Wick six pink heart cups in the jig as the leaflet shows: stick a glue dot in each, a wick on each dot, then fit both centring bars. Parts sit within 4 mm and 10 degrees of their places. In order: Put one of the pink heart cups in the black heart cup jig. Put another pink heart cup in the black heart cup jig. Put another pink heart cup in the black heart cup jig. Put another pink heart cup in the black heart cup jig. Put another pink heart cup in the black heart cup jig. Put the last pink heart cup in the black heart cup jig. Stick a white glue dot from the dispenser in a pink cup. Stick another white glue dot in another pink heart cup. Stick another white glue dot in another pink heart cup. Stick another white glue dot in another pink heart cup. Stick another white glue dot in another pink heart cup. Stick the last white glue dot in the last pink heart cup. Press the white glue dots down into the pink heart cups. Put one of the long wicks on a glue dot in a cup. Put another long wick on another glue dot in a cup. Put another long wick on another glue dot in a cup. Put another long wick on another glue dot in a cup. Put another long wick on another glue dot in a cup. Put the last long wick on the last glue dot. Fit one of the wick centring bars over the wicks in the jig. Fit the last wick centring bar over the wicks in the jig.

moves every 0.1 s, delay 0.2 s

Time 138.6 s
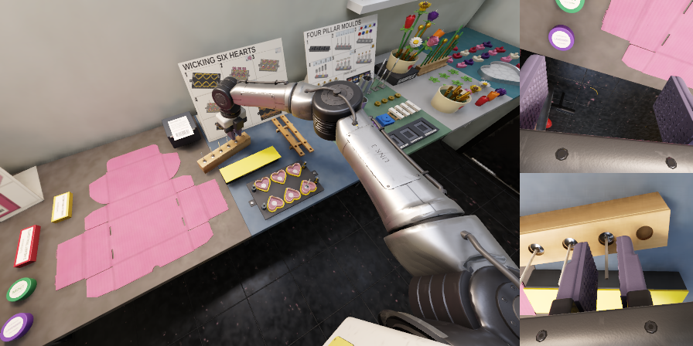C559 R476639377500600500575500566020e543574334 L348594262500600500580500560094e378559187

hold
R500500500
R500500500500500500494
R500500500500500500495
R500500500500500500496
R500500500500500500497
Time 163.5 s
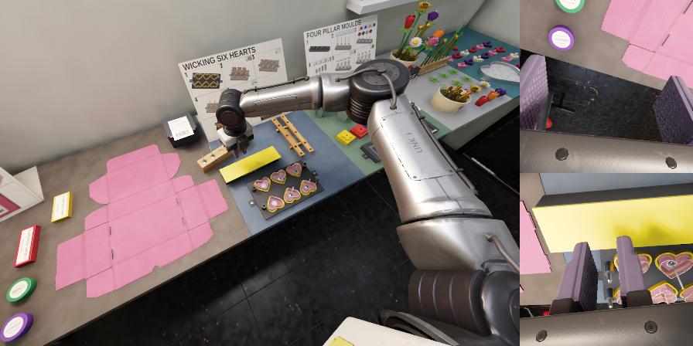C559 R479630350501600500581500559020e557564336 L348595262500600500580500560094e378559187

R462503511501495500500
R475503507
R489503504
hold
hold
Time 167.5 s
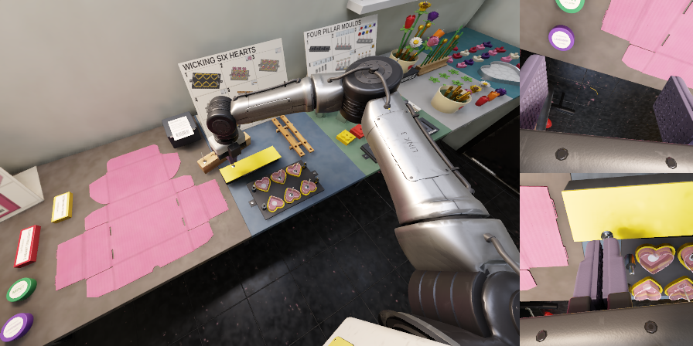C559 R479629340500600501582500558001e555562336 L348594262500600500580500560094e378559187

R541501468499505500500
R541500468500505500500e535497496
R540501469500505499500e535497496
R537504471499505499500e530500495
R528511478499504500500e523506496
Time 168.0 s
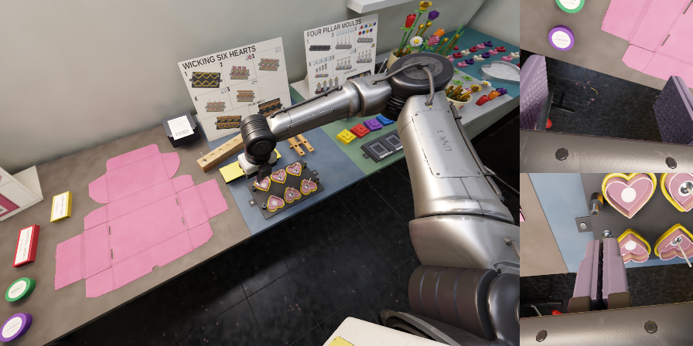C559 R500629323499600501587500550001e576561335 L348594262500600500580500560094e378559187

R519518485499503500500
R510522492
R504523496
R501514499
hold
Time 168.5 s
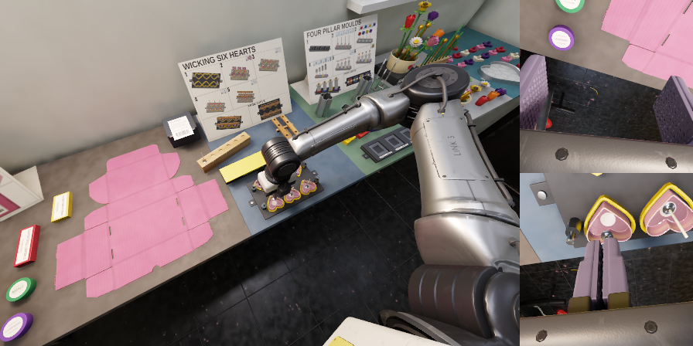C559 R512638314500600500589500545001e587565334 L348594262500600500580500560094e378559187

hold
hold
R500507501
R500514501
R500514500
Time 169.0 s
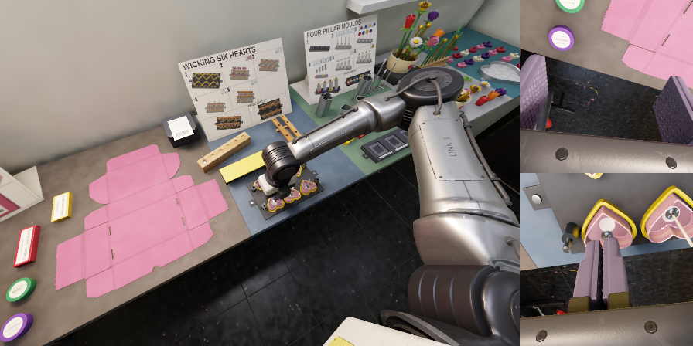C559 R512640314500600500589500545001e586567334 L348594262500600500580500560094e378559187

R500509500
R500506500
hold
R500502500
hold
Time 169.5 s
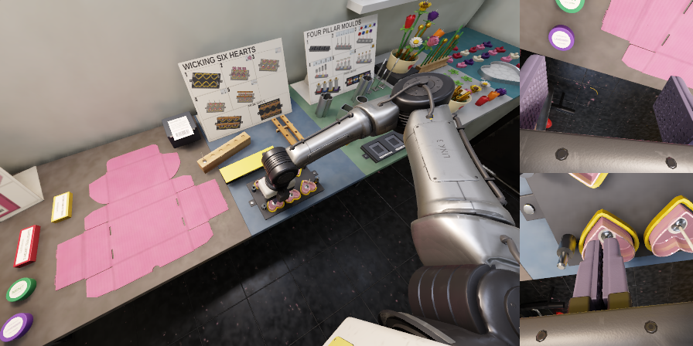C559 R512645314500600500589500545001e585570334 L348594262500600500580500560094e378559187

hold
R500499501
R500497501
hold
hold
hold
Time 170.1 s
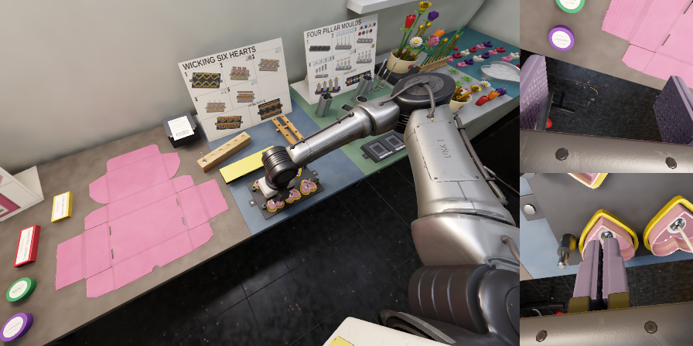C559 R512645314500600500589500545001e586570334 L348594262500600500580500560094e378559187

R500501500
R500502500
R500502500
hold
hold
R500500500500500500519
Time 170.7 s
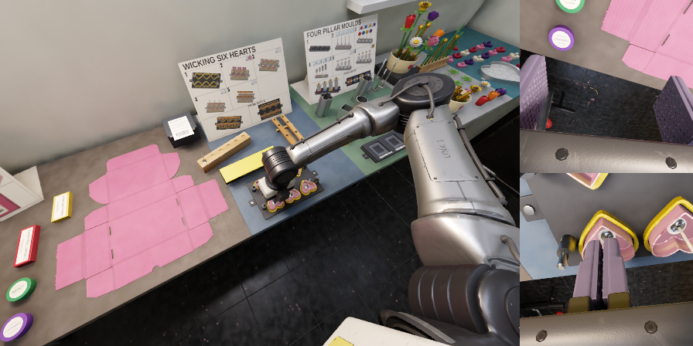C559 R512645314500600500589500545001e586570334 L348594262500600500580500560094e378559187

hold
hold
hold
hold
hold
R500498500
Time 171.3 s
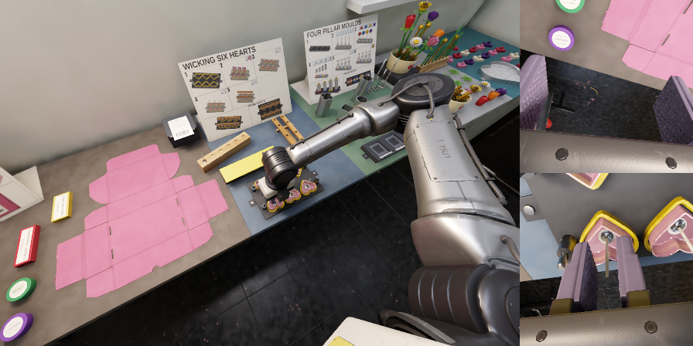C559 R512645314500600500589500545020e586570334 L348594262500600500580500560094e378559187

R500487500
R499474501e502485498
R495468503
R488470507500499500500
R477479513500497500500
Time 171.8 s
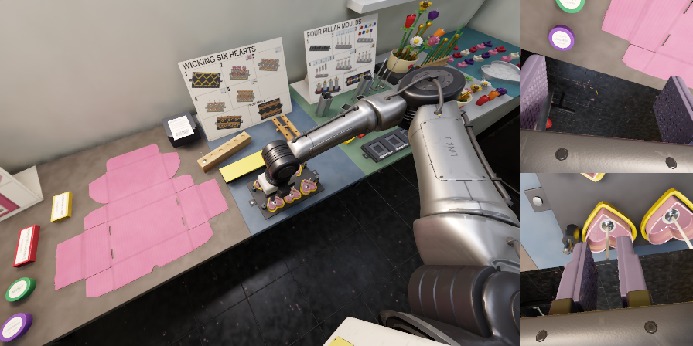C559 R511637315500600500589500545020e586566334 L348594262500600500580500560094e378559187

R467489519500496499500
R459495523500495500500
R455499525500495500500e460498505
R454500526500495500500e457498503
R453501527501495500500e456500501
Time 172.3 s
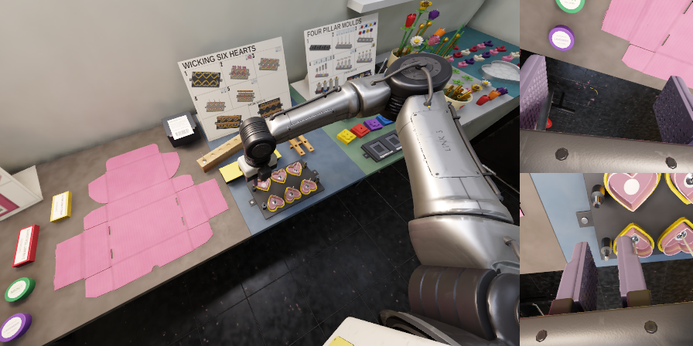C559 R496629324500600500586500551020e576561335 L348593262500600500580500560094e378559187

R454501527501495501500e458505499
R454500527500494501500e458506497
R454500527500494500500e455505494
R453500527501495500500
R454501527501495501500
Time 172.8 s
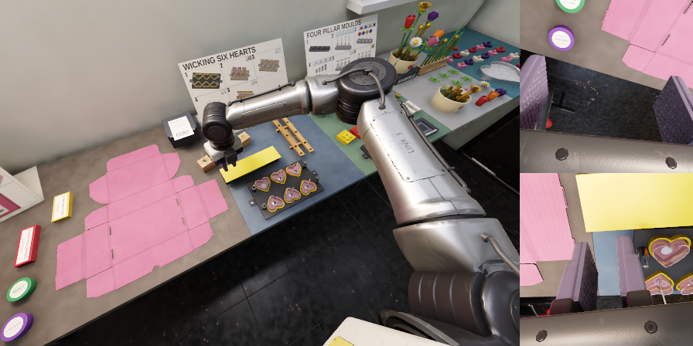C559 R471630338500600499581500559020e553563336 L348595262500600500580500560094e378559187

R458501525501495501500
R469502519501496500500
R479503512
R490503506
hold
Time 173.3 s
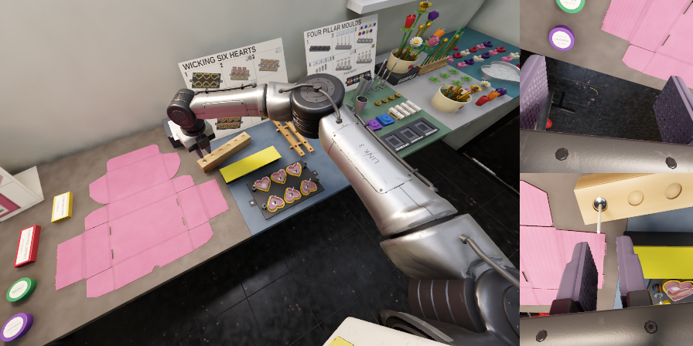C559 R451630350500600500576500565020e529568330 L348594262500600500580500560094e378559187

hold
hold
R497507504
R495513507
R496518504500499500500
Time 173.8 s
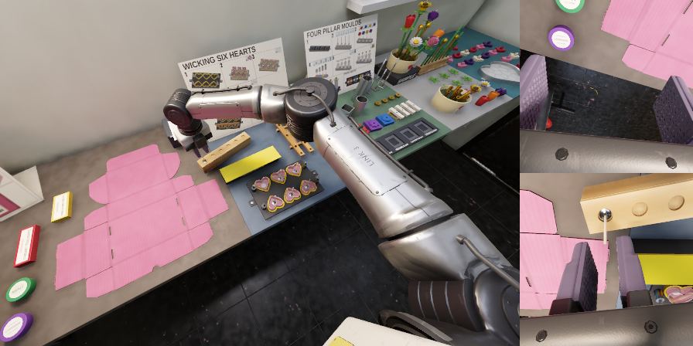C559 R449631351500600500576500566020e526569329 L348594262500600500580500560094e378559187

R498517501e495508498
R500511500e497504499
hold
R500499501
hold
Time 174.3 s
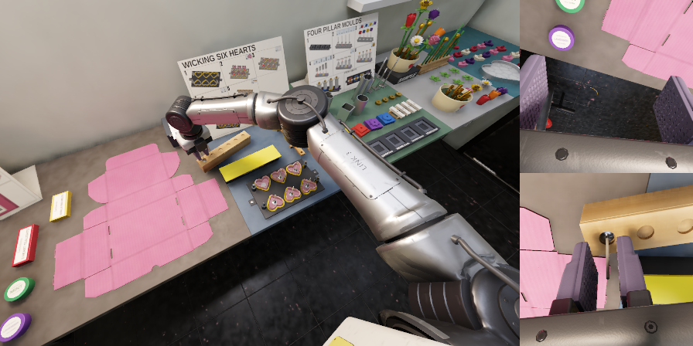C559 R448637353500600500575500566020e523573327 L348593262500600500580500560094e378559187

hold
hold
R500500500500500500494
hold
hold
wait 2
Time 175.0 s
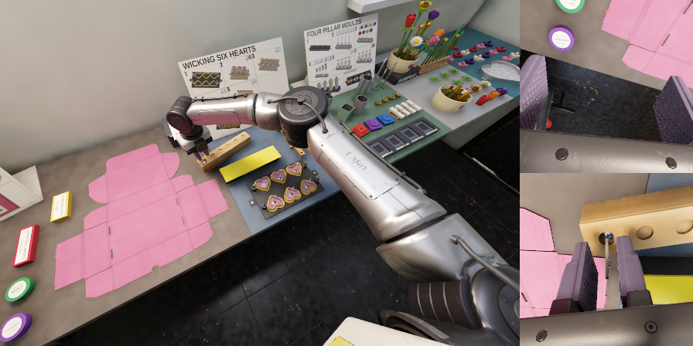C559 R448638353500600500575500566020e523573327 L348594262500600500580500560094e378559187

R500500500500500500495
hold
R500500500500500500497
hold
R500500500500500500497
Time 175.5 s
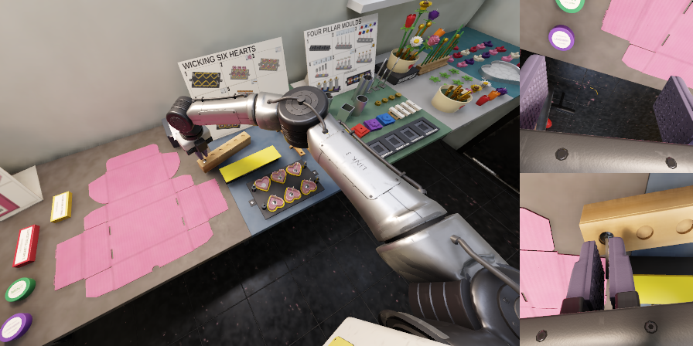C559 R448638353500600500575500566004e523573327 L348594262500600500580500560094e378559187

hold
hold
R500494500
R500483500
R503477499500501500504
R509481497
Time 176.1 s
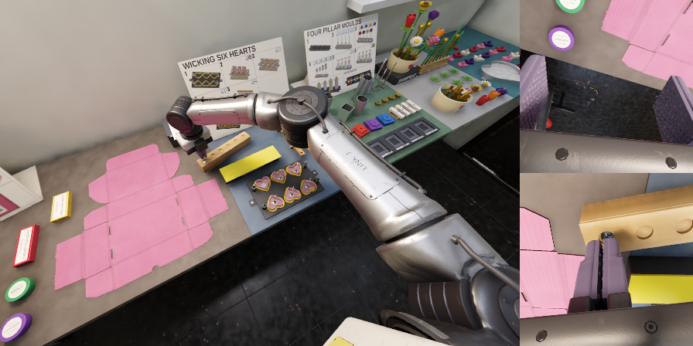C559 R448638353500600500575500566001e523573327 L348594262500600500580500560094e378559187

R520490493500502500500
R532496488500504500500e537486513
R541499484499506500500
R546500482499506500500
R547501482499506500500
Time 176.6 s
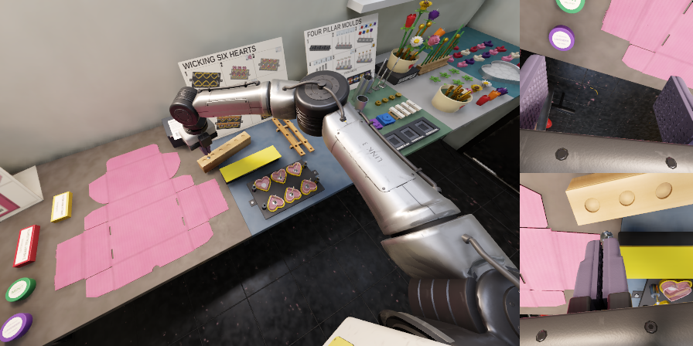C559 R454629351500600501577500564001e534566331 L348594262500600500580500560094e378559187

R548500482500506500500
R548500481500506499500e547491504
R549500481499506499500
R546501482499506500500
R545503483499507500500
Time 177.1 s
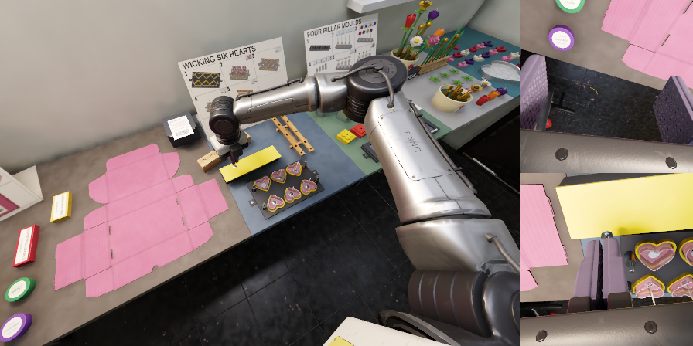C559 R480629340500600501584500554001e559562336 L348594262500600500580500560094e378559187

R538507485499505499500
R527515489500503499500
R516521493500502500500
R507523497e503507500
R503518499
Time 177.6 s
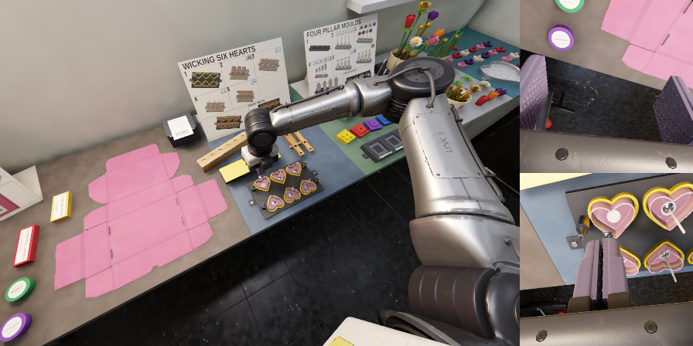C559 R500631332500600500588500547001e579563335 L349594262500600500580500560094e378559187

R500508500
hold
hold
R500500500
R500504501
R500511501
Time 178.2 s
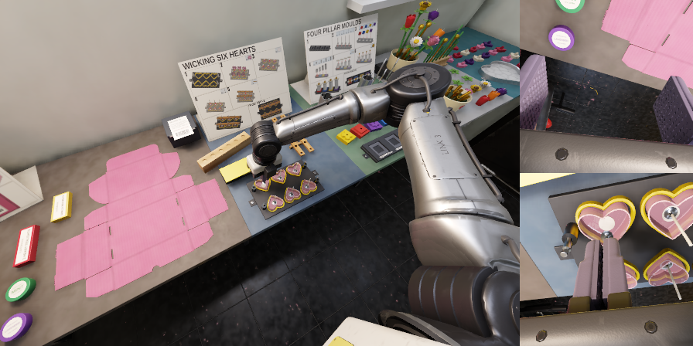C559 R503640331500600500589500546001e580566335 L348594262500600500580500560094e378559187

R500514501
R500512500
R499507500
R499504500
R500502500
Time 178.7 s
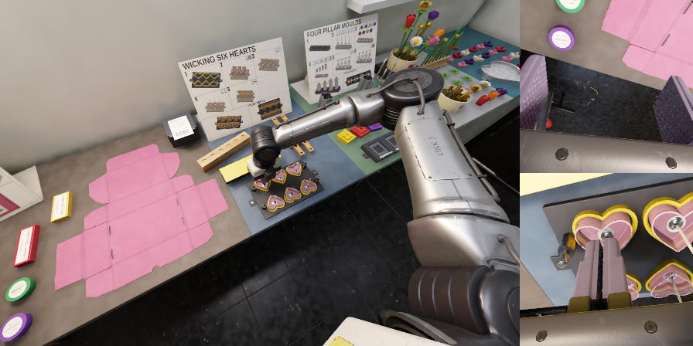C559 R503645331500600500589500546001e579568335 L348594262500600500580500560094e378559187

hold
hold
R500501500
R500502500
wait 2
R500500500
R501498501
hold
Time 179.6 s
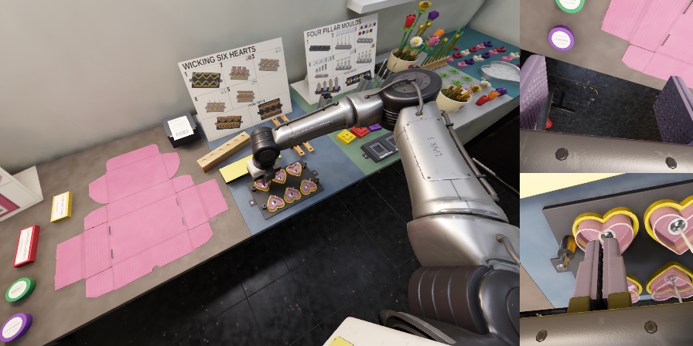C559 R503645331500600500589500546001e579569335 L348594262500600500580500560094e378559187

R500498500
hold
hold
hold
R500502500
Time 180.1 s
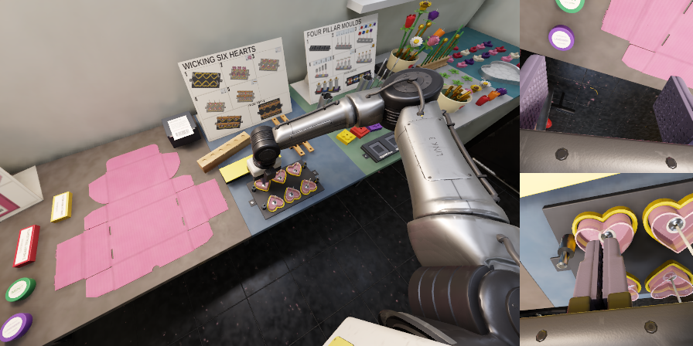C559 R503644331500600500589500546001e579568335 L348594262500600500580500560094e378559187

R500503500
hold
hold
R500500500500500500530
hold
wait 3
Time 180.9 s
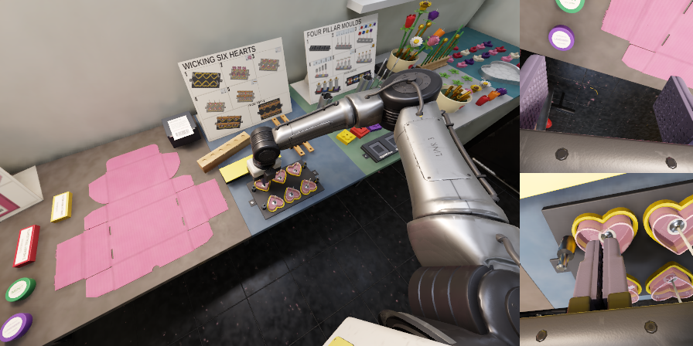C559 R503645331500600500589500546001e579569335 L348594262500600500580500560094e378559187

hold
hold
hold
R500498500
R500488500
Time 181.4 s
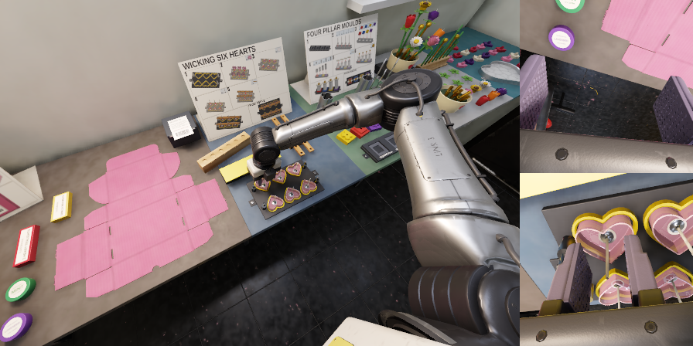C559 R503645331500600500589500546031e579569335 L348594262500600500580500560094e378559187

R501479501
R503480506
R506487513
R512494526e512495497
R517498538
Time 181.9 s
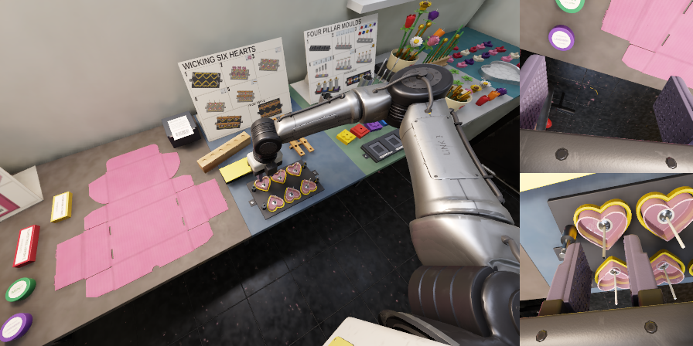C559 R504638333500600500589500546031e581566335 L348594262500600500580500560094e378559187

R521500545
R522500547
R523500549
R523500549e505499499
R523500549e502501500
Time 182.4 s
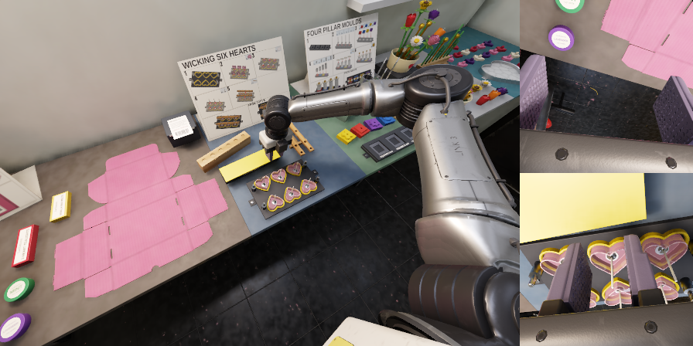C559 R514636354500600500589500546031e588565333 L348593262500600500580500560094e378559187

R522500549e498501501
R521501547e496503501
R520501544
R515506534
R510512523
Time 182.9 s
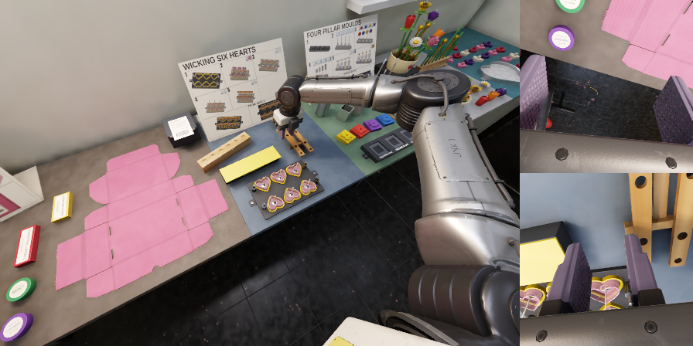C559 R526637380500600500589500546031e589567333 L348594262500600500580500560094e378559187

R505518511
R502519504
R500513500
hold
hold
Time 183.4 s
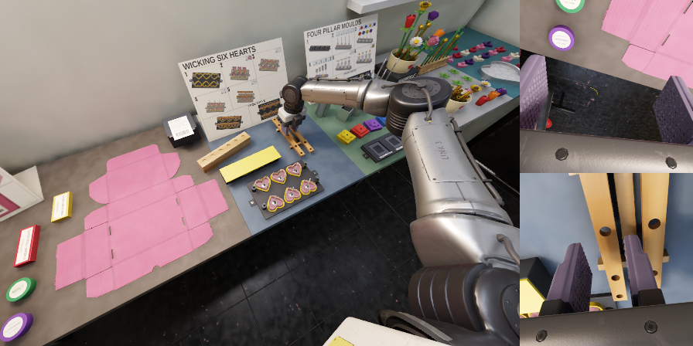C559 R530645388500600500589500546031e586572334 L348594262500600500580500560094e378559187

hold
R499508502
R499516504
R499519503
R499516501
R500510500
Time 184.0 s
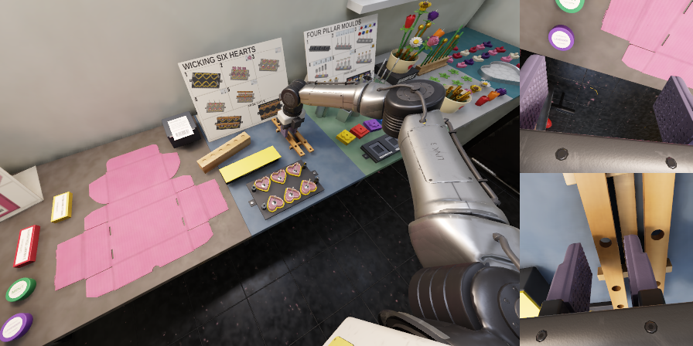C559 R530649389500600500589500545031e584574334 L348594262500600500580500560094e378559187

R500504500
hold
hold
R500500500500501500481
hold
hold
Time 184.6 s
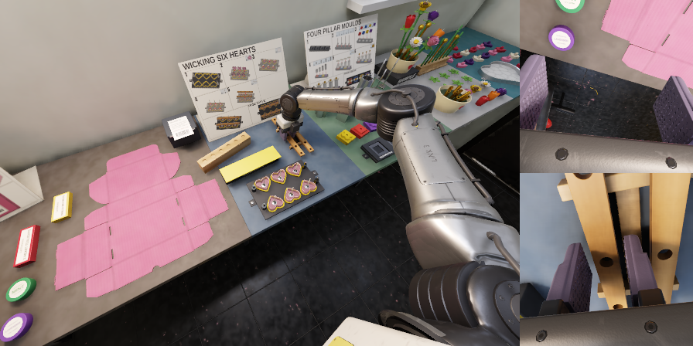C559 R530653389500600500589500546031e582577335 L348594262500600500580500560094e378559187

hold
hold
hold
hold
hold
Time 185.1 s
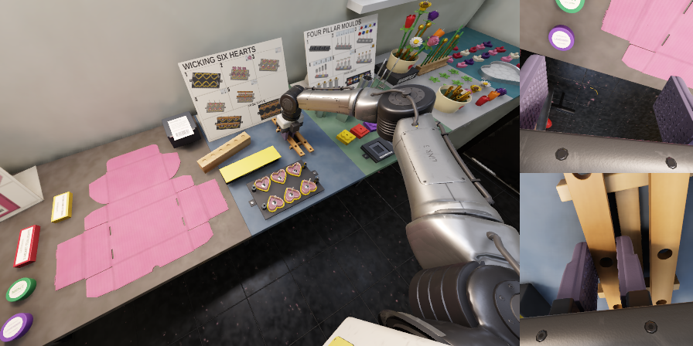C559 R530653389500600500589500545019e582577335 L348594262500600500580500560094e378559187

R500497500
R500485500500500500490
R500472500e505484500
R500465496
R498465492500498500500
R497475488500491499500
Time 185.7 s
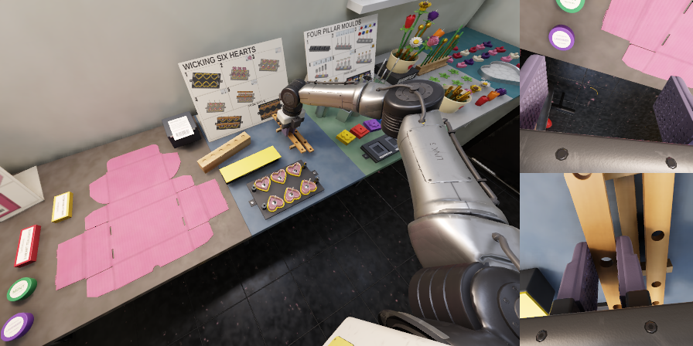C559 R530646389500600500589500545019e584574334 L348595262500600500580500560094e378560187

R497486485499483499500
R496494477499477500500
R494498471500472500500
R493500465500469500500e512494496
R492500462499467500500
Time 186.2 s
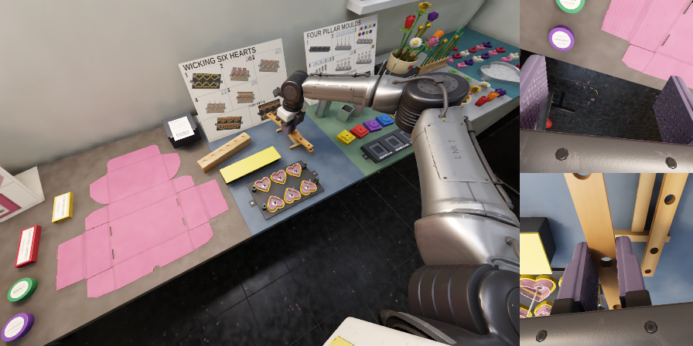C559 R528636382500600500577500563019e590569333 L348595262500600500580500560094e378559187

R492499461499465500500
R492500460500465500500
R492500460500466500500
R492500460499466500500
R492500461499465500500e502496499
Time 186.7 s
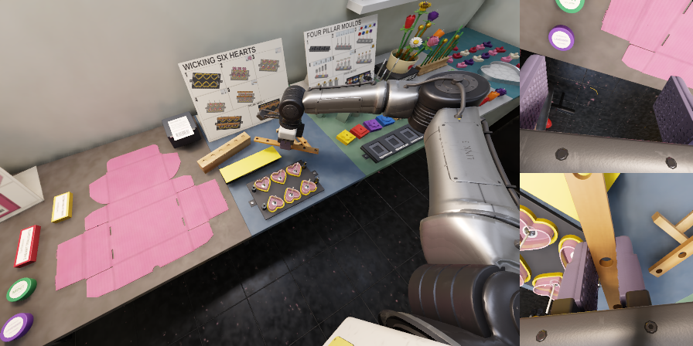C559 R523636360500600501520499598019e596567331 L348594262500600500580500560094e378559187

R492500462499466500500
R494500468500472500500
R495501475500478500500
R497506484500486500500
R498509493499494500500
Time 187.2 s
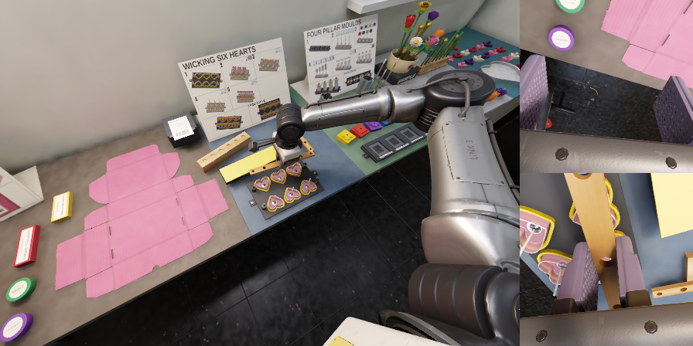C559 R520636341500600500463500593019e597566330 L348594262500600500580500560094e378559187

R500507497
R500502499500500500500
R500500500
hold
R500501501
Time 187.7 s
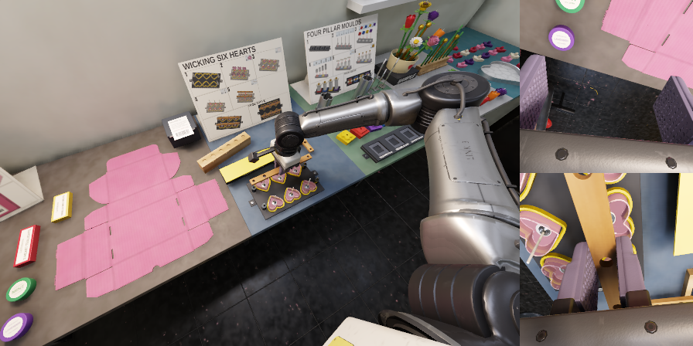C559 R519638337500600500455500589019e596567331 L348594262500600500580500560094e378559187

R500508501
R500514500
R499515500
R500513500
R500511501
R500511500
